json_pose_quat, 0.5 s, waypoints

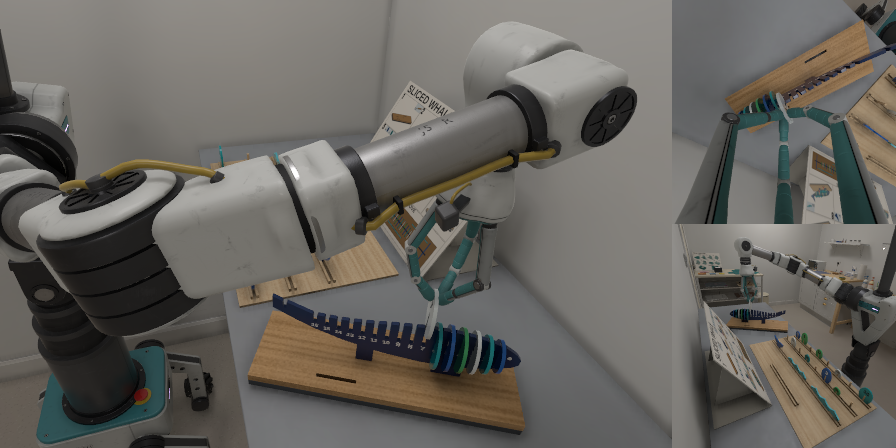R 599 -461 1034, -4 3 -100, -7 100 3, 1, tips 0 -5 199, 9 6 199, -5 2 199. Base. Camera 321 -785 1429, 29 76 -59, 95 -32 5
{"arm": {"position": [0.599, -0.461, 1.034], "rotation": [0.020, 0.034, -0.999, -0.015], "gripper": 0.001, "thumb": [0.000, -0.005, 0.199], "index": [0.009, 0.006, 0.199], "middle": [-0.005, 0.002, 0.199]}, "base": [0.000, 0.000, 0.000]}

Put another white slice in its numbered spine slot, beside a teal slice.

{"arm": {"position": [0.599, -0.460, 0.988], "rotation": [0.019, 0.034, -0.999, -0.015], "gripper": 0.006, "thumb": [0.000, 0.006, 0.195], "index": [-0.008, -0.005, 0.192], "middle": [0.012, -0.006, 0.191]}}
